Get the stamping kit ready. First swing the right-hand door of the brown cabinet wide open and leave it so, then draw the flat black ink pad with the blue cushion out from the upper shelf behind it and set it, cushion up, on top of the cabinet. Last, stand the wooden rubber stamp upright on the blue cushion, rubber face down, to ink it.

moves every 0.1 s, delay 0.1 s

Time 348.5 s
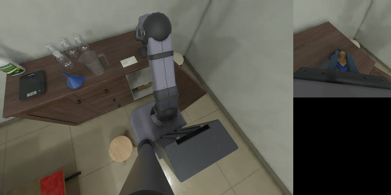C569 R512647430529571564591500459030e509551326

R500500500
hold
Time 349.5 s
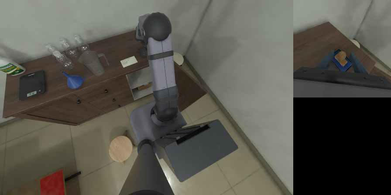C569 R512647430529571564591500459066e509551326

R498496497
R496489492
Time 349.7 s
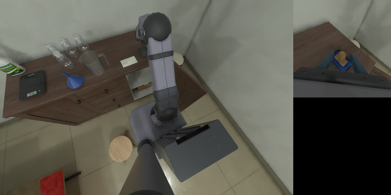C569 R512647430529571564591500459066e509551326

R493478485
R490468479
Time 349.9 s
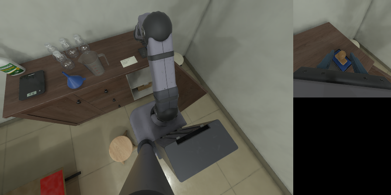C569 R511644428529571564591500459066e509549324

R489464475
R489465475
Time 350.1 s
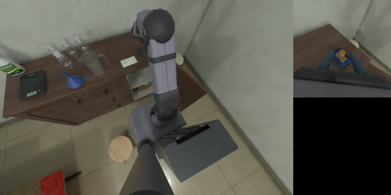C569 R509637423529571565591500459066e509545319

R491470479
R493477485
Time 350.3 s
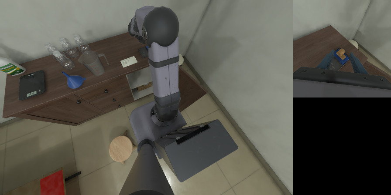C569 R507629418529571565591500459066e510541312

R496486491
hold
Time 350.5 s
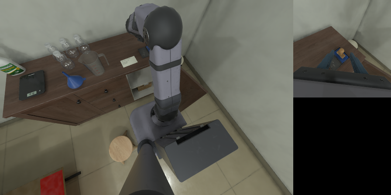C569 R505625415529571565591500459066e511539308

hold
hold
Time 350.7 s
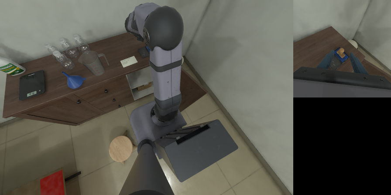C569 R505624415529571564591500459066e511538306

hold
hold
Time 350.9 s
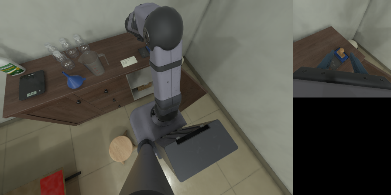C569 R505624415529571564591500459066e511538306

hold
hold
